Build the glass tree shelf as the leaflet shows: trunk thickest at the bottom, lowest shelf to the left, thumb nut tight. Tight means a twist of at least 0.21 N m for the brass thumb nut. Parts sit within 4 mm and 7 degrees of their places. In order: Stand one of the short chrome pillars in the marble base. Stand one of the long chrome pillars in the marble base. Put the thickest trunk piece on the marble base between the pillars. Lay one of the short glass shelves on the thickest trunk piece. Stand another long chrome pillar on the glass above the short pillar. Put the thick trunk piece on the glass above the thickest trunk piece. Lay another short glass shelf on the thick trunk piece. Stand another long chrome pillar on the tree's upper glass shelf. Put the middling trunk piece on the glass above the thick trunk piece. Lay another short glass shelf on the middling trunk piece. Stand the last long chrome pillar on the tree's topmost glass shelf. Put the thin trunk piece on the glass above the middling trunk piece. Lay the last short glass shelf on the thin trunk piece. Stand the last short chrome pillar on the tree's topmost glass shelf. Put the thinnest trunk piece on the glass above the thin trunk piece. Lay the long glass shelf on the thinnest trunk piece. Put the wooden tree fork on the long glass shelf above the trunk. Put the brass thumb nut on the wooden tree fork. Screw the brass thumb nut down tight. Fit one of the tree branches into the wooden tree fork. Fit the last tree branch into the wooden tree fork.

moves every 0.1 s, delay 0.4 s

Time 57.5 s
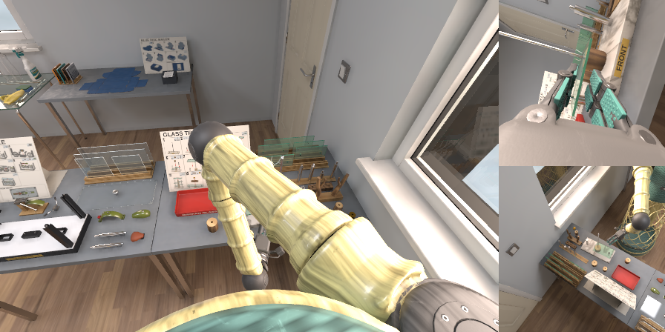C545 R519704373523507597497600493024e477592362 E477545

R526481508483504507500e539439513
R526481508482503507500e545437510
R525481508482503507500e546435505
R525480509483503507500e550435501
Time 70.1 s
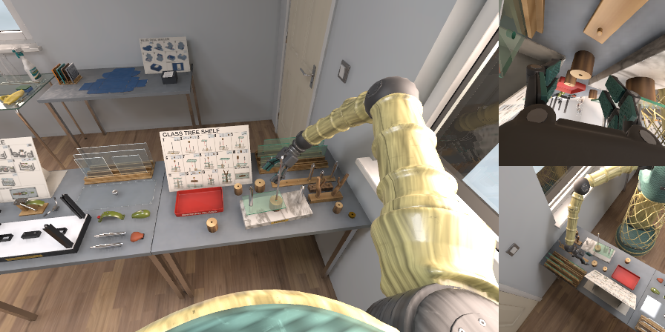C545 R527704440435571473538500407078e589572379 E477545

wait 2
R493507496
R485515493
R481520492
R480519493
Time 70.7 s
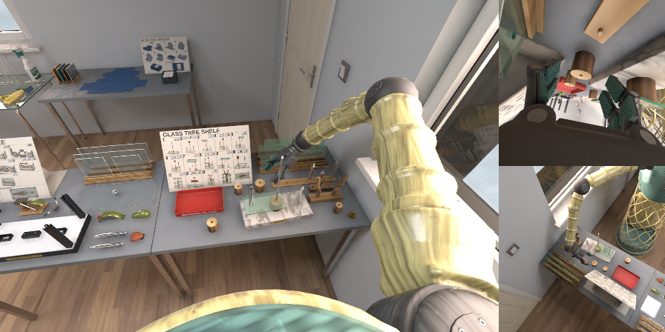C545 R527704440435571473538500407078e589572379 E477545

R482519492
R483517492
R487513494
R492507496
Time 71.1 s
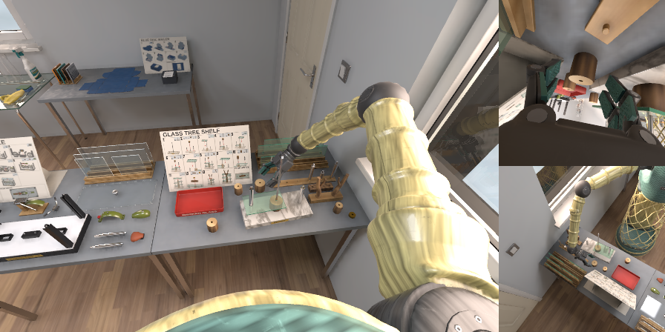C545 R521710438435571473538500407078e586576380 E477545

R497503498
hold
hold
R499499499500500500460
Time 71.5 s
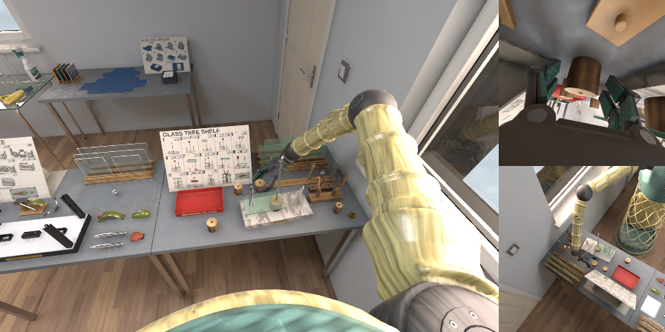C545 R515717435435571473538500407078e582581381 E477545

R499499499500500500460
R500499500500500500460
R500500500500500500460
R500500499500500500490
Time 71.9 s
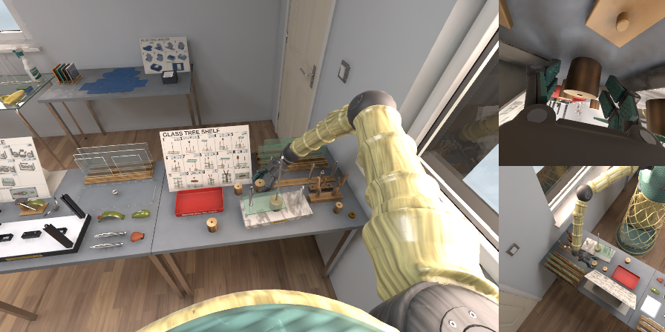C545 R514718435435571473538500407078e581582381 E477545

R499500499500500500490
R499500500500500500490
hold
hold
R500500499
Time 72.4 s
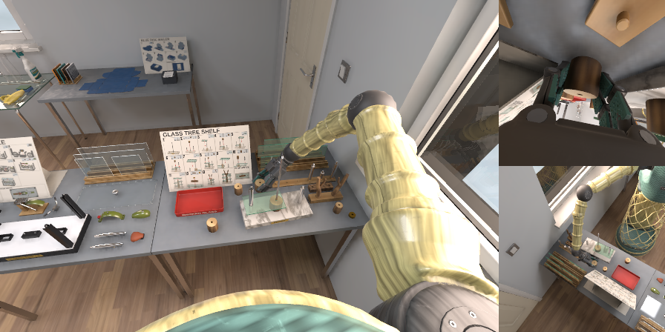C545 R514718435435571473538500407050e581582381 E477545

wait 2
R499485500
R497469500500501499500
R492455502501504495500e497451500
R486449503500506491500e486441500
R479446506500509487500
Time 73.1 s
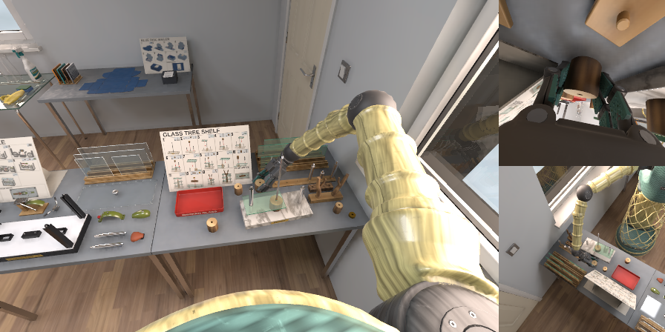C545 R514718435435571473538500407050e581582381 E477545

R476448507500510485500
R476449507501511485500
R476449507501512484500
R476449507501512484500e436436485
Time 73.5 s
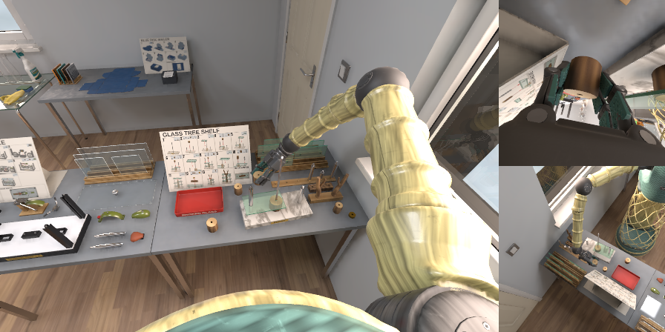C545 R511701436438575478532498405050e581564381 E477545

R475449507501512484500e429441480
R476449506501512484500e427447475
R479451505501512484500e427453470
R484453503502513486500e432459467
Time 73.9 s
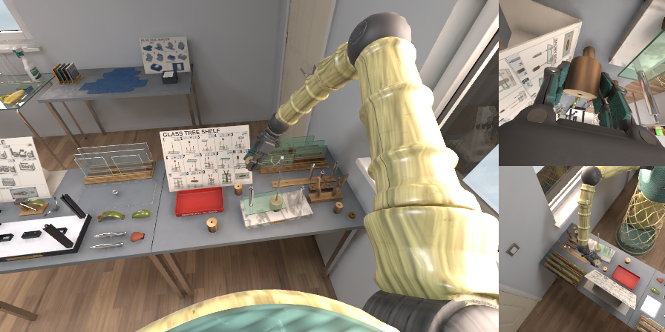C545 R502680439452587488515494401050e565536378 E477545

R489456501504514487500e437463464
R496460498506514487500e444467462
R502464494507514488500e450470462
R510470491508515490500e457474462
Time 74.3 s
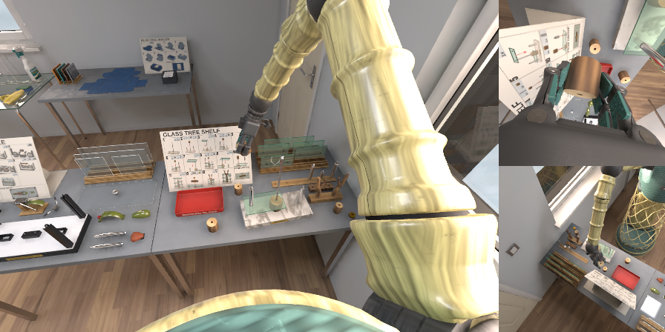C545 R493658442471596496496495400050e536513368 E477545

R517474488509515492500e463476463
R523480485511514494500
R528483483512514495500
R532486481512514496500
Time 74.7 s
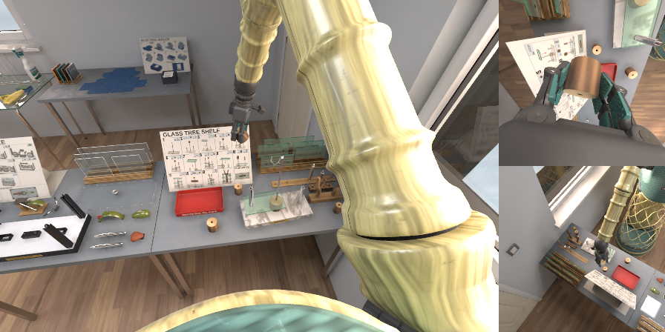C545 R491642441489599508475505403050e513498353 E477545

R533487479513514498500
R532488477512514501500
R532488475511514505500
R529489475510512509500
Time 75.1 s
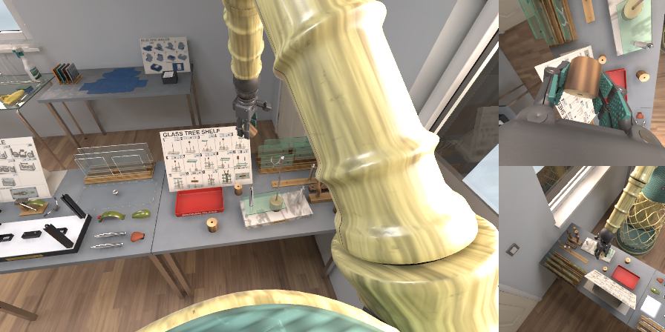C545 R500632435501597525456523413050e501488338 E477545

R526490476509510512500
R520492479506508514500
R515494481505506515500e589485502
R511494481505505516500e591492501
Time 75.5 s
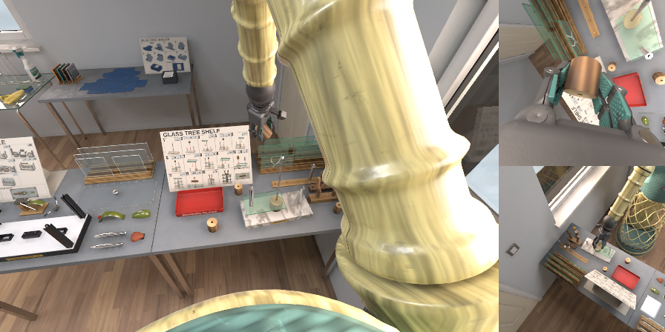C545 R514627426506591541439536430050e505479329 E477545

R510493481505504517500e593499499
R511493481504504517500e591505497
R511494482504504517500e589511495
R510495483504504516500e582516494
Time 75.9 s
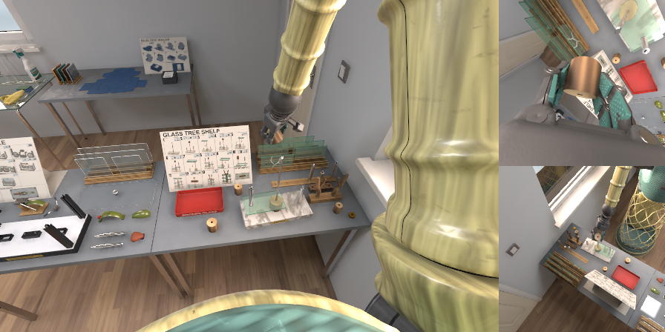C545 R523623416495586551424530442050e537469328 E477545

R508495485504503514500e572519493
R506499489503502510500e558521496
R503506492502502507500e541521502
R501509496501501504500e524517506
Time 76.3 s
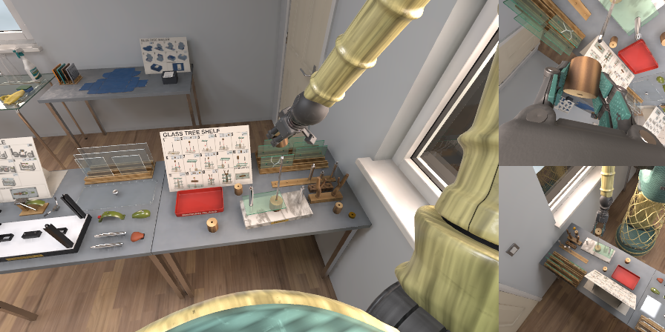C545 R528620408478579558415513449050e575470326 E477545

R500508498e511510506
Re503504503
R499500499
hold
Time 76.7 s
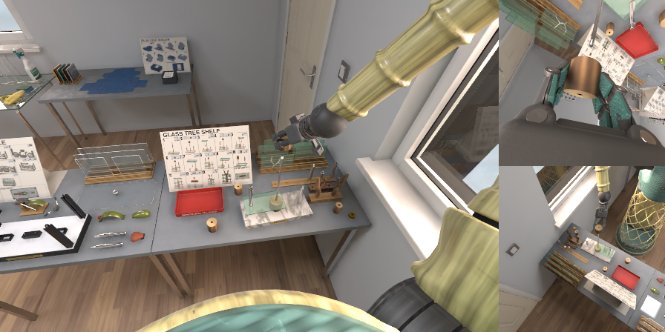C545 R531620404468572562412502453050e600478325 E477545

hold
R500500500
hold
hold
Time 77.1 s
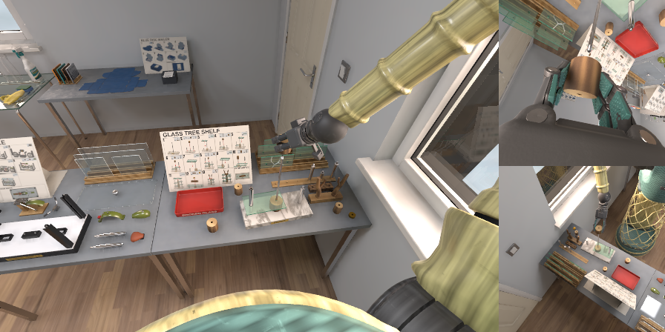C545 R531623403468571562412500453050e603481326 E477545

R500499499501500500500
hold
R499500500
hold
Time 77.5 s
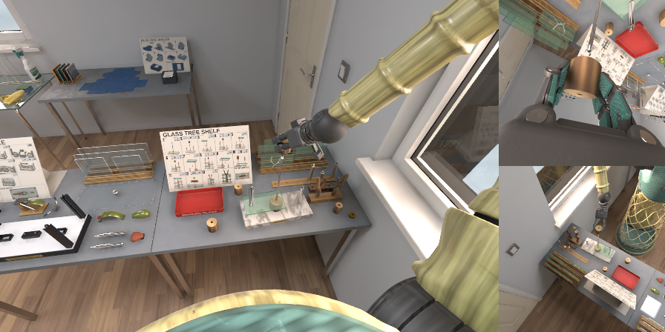C545 R531623403468571562412501453050e603481326 E477545

hold
hold
hold
hold
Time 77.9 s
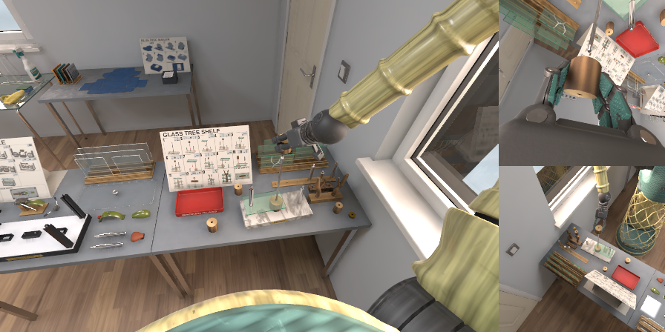C545 R531623403467571563412501453050e603482326 E477545

hold
R500507500
R500514500
R500516500
R499514500
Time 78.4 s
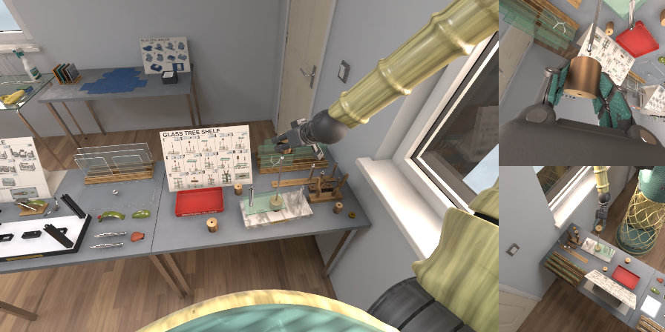C545 R531623403468571563412501453050e603482326 E477545

R499510499
R499507499
R500507499
R501509500
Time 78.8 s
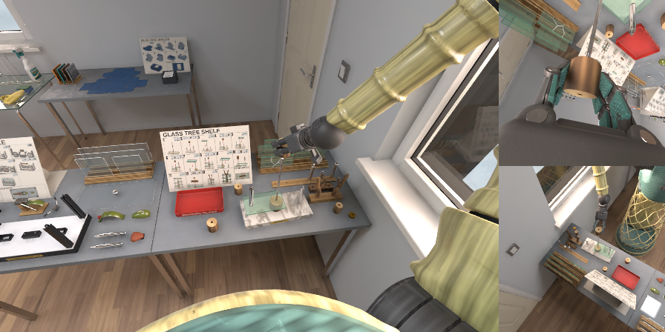C545 R531628403468571563412501453050e604485330 E477545

R500507500
R498503500
R498501499
R499501498
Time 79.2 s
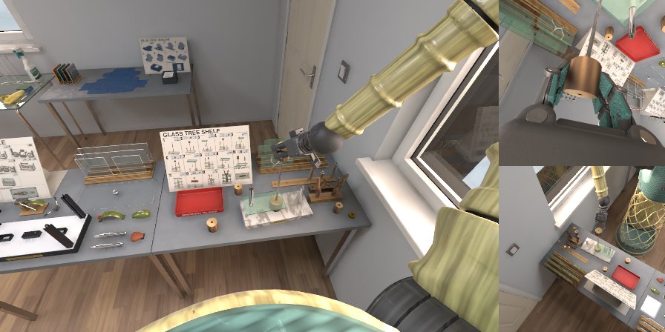C545 R531632403468571563412501453050e605489334 E477545

hold
R502502500
R501503500
R499504500
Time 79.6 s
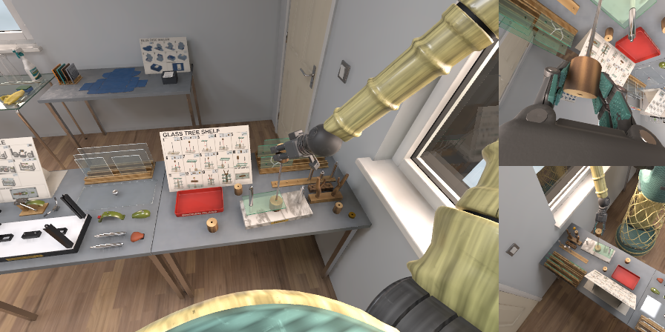C545 R531634403468570563412501453050e605490336 E477545

hold
R499500499
hold
hold
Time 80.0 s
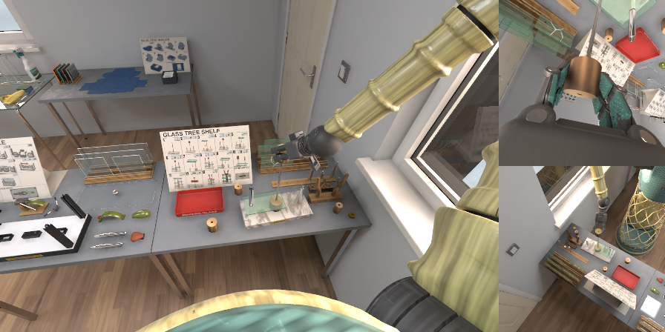C545 R531635403467570563412501453050e606491336 E477545

R500512500
R500527500
R499541500
R499548500
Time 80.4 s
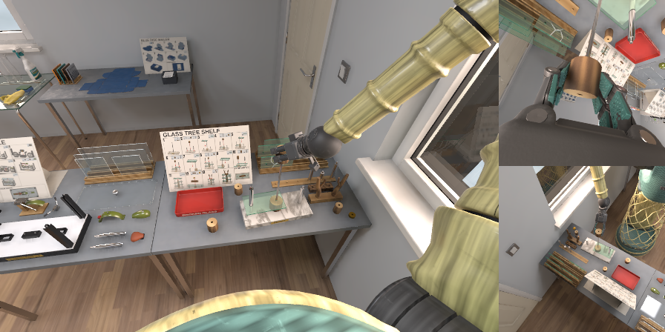C545 R531635403468571563412501453050e605491337 E477545

R500551500
R500551499e507551530
R500551499e506552527
R500551499e503551525
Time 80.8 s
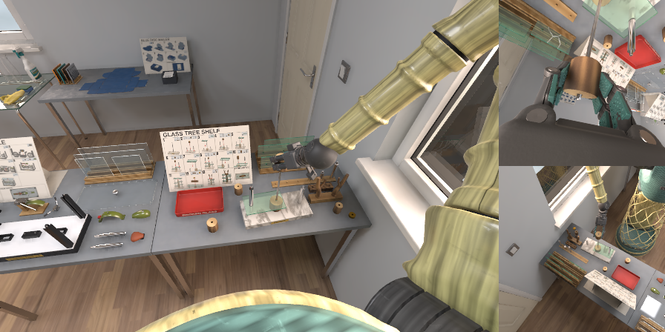C545 R531648403468571563411501453050e606500344 E477545

R500552500e501551523
R500550499
R500543499
R500534499
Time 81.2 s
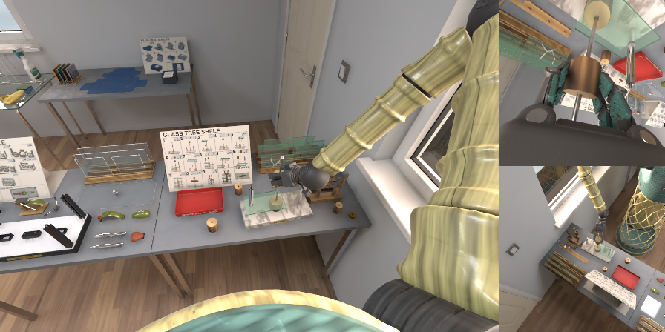C545 R531670403468571563411501454050e608521358 E477545

R499523499
R500515499500500500524
R500506500
hold
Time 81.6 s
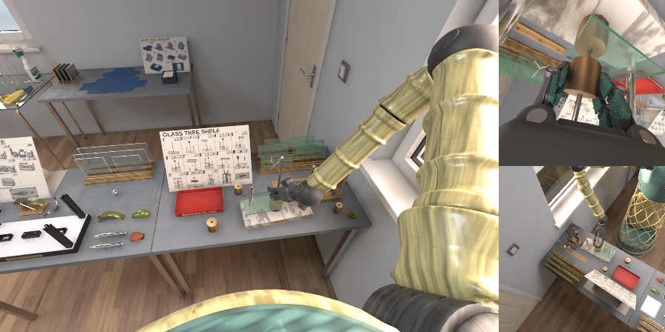C545 R531690403468571563412501453050e607541367 E477545

R499499499
hold
hold
hold
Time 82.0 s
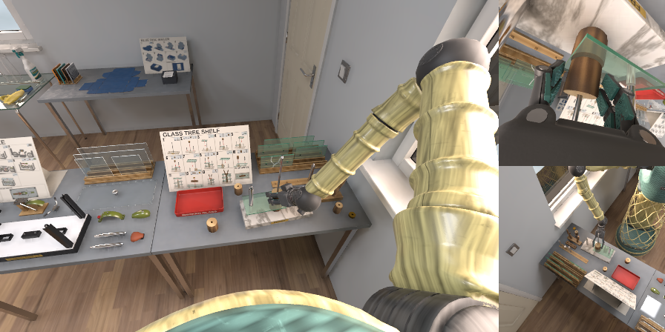C545 R531696403467570563412501453074e606548369 E477545

R504490491
R510479482
R516470477499497498500e521471480
R520468478498493495500
R521473488498490492500
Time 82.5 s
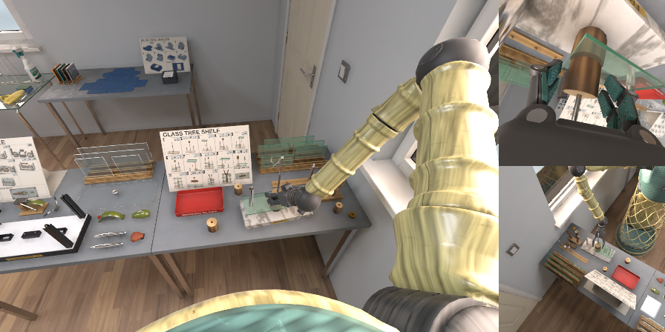C545 R531696403467571563412501453074e606548369 E477545

R520480498497487490500
R519484504496486488500
R519484507495486487500
R516484513495487487500
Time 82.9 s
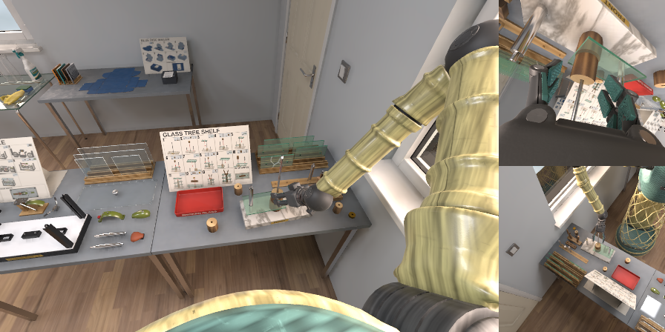C545 R537685394467572560414503449074e613537362 E477545

R512485521495488486490
R507488530494488485500
R502489537493489485482
R498490543493490485500
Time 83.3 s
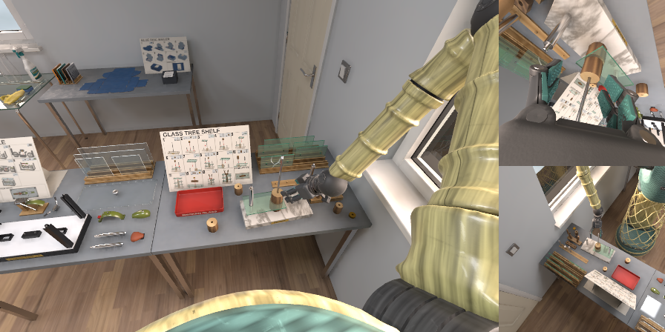C545 R546677395468580550427512433074e607518356 E477545

R495491548493491484492
R493492551494492484500
R491492552494492484492
R492492553494491484500
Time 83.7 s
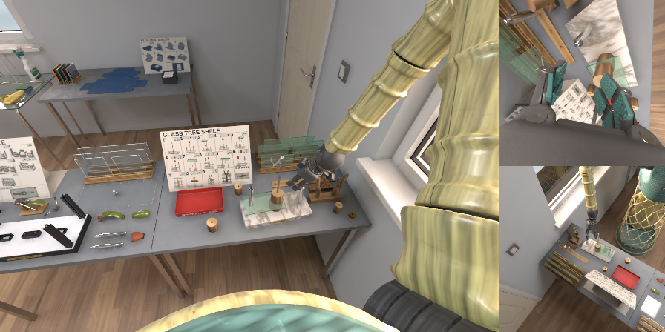C545 R550672406477590538443519420056e588505357 E477545

R493493553494491484492
R493496552494491485500
R491499552493491485500e457531516
R490502552493490486500e462538518
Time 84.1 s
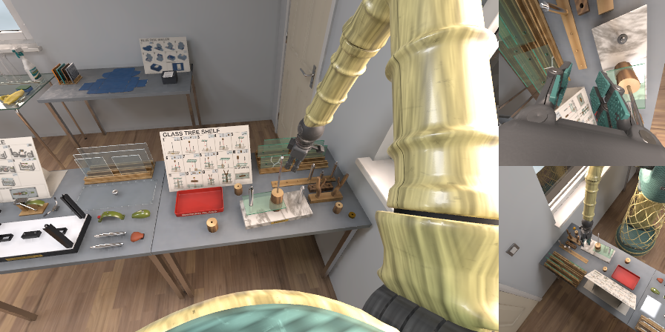C545 R548668428494596526459521411039e561503362 E477545

R489505552494489486500e468544519
R490509552494488487500e475550519
R490512551493488488500
R490513548493488488500
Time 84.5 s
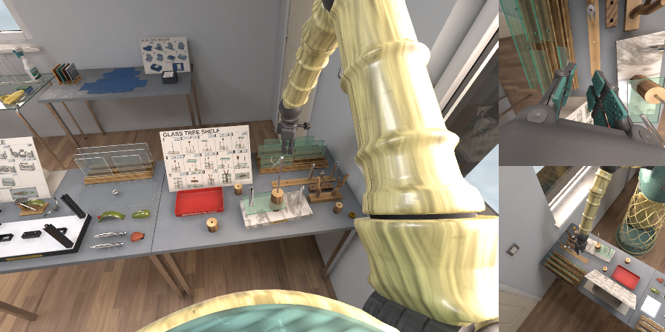C545 R544667450513598516477519405031e542513369 E477545

R490514545494488489500
R491516538496490491500
R495518529497493493500
R497519518499495496500
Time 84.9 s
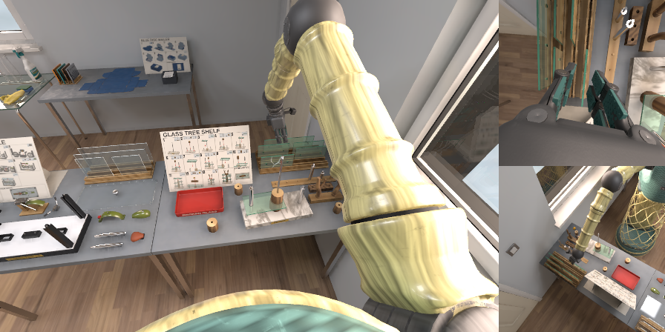C545 R540670473529595508496510401031e531535377 E477545

R499518509500497498500
R500512503
R500506500
R500501500
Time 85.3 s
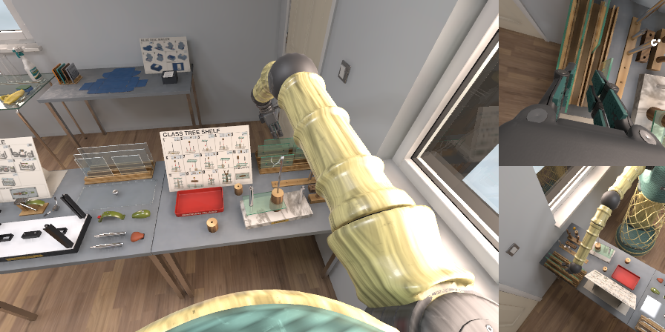C545 R536677489541591505511500401031e526563383 E477545

hold
hold
hold
hold
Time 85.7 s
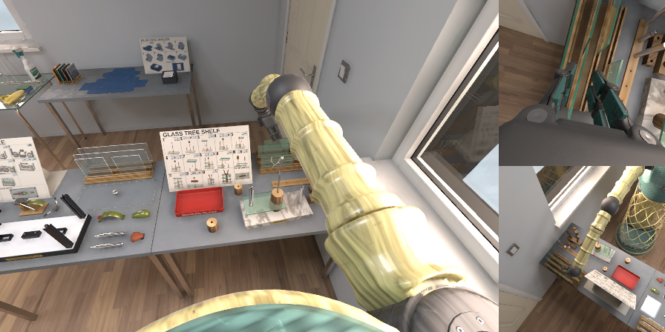C545 R535682491542591505513500401031e526572383 E477545

hold
R500510499
R500521499
R500528500
R500528501
R500527499
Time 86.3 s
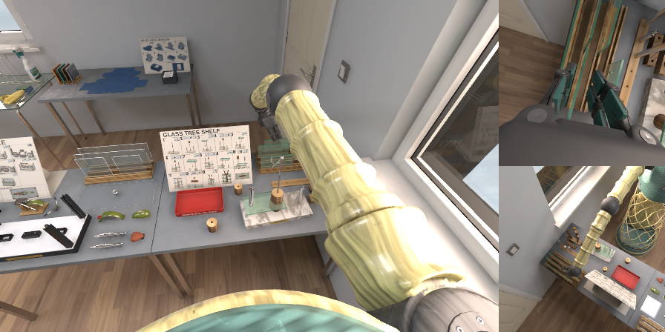C545 R535682491542591506513500401031e526572383 E477545

R500524499
R500517499
R500511500
hold
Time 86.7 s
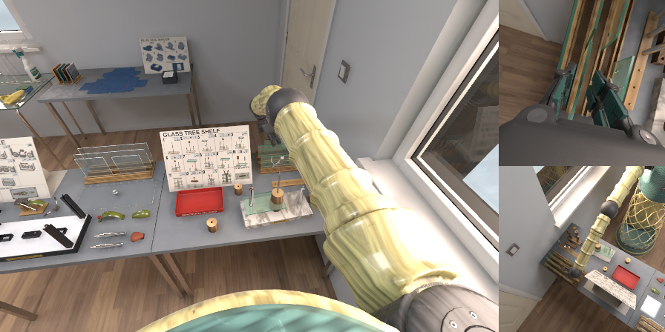C545 R535693491542591505513500401031e526582383 E477545

hold
hold
R500500499500500500469
hold
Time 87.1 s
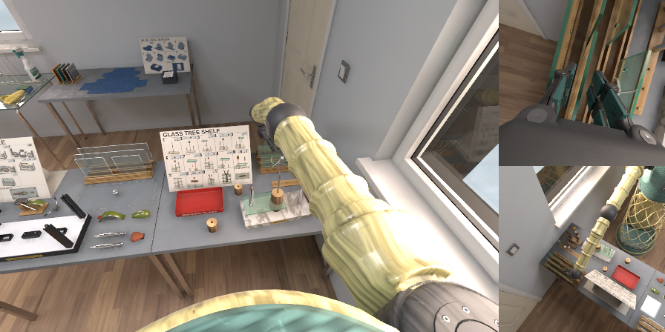C545 R535701491542591505513500401031e527592382 E477545

hold
hold
hold
hold
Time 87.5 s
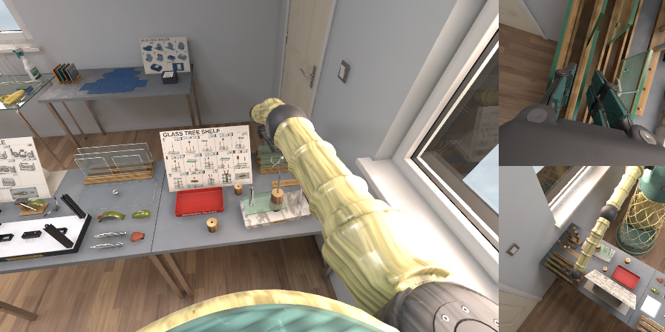C545 R536701491542591506513500401025e527592383 E477545

R499483499
R499466499
R499448499501501501500
R500441497503502502500
R502439495507504504500e498423494
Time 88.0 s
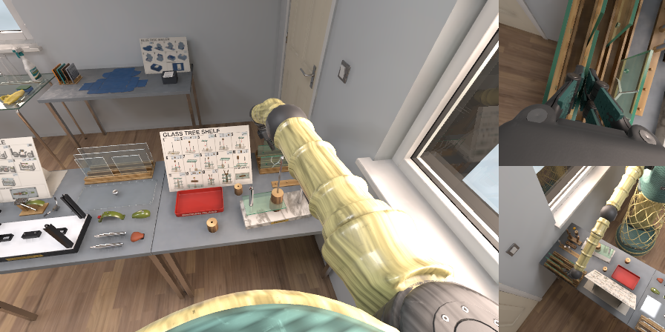C545 R536701491542591506513500401005e527592382 E477545

R504442492510506505500e497422489
R506442490512507507500
R506440488514508508500
R506440487515509509500
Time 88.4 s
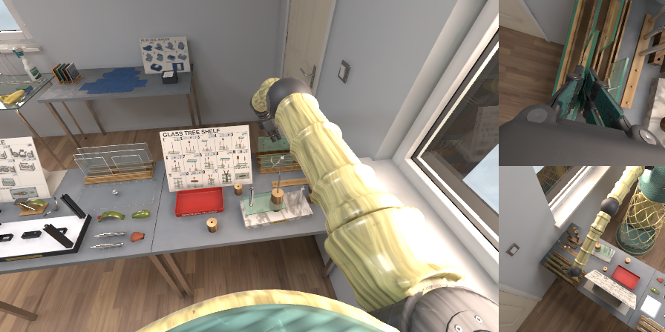C545 R536684491541591507512503401005e526570383 E477545

R506441487515509508500
R506442488515509508500
R506442488515509509500
R507441488515509509500
